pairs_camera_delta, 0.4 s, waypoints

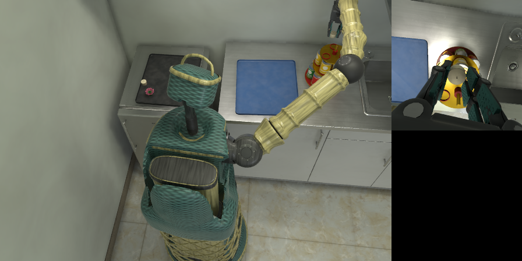R 727 -520 1856, 7 55 83, 96 20 -21, 32. Base. Camera 1602, -8 -55 -83

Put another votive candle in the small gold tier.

position x=+15 y=+35 z=-1 rotation rx=-0.3 ry=+0.5 rz=+0.4 grip=-32 | base forward=+0 left=+0 turn_left=+0.0
